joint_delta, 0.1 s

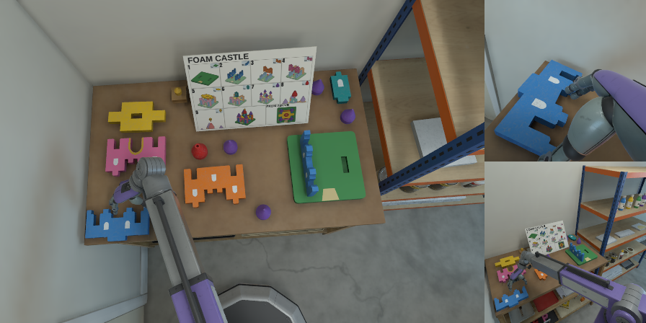R joints 2 80 221 41 -85 -68, 708 109 876, -32 13 -94, 38 92 0, 93, tips 15 -9 122, 24 102 119, 6 104 123, -8 31 78, -18 32 70. Torso joints 680. Base. Camera 395 -154 2004, 25 -12 -96, -44 -90 0

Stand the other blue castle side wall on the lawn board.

R500483504501513488500t500500500m500500500r500500499l500500501 B500500500
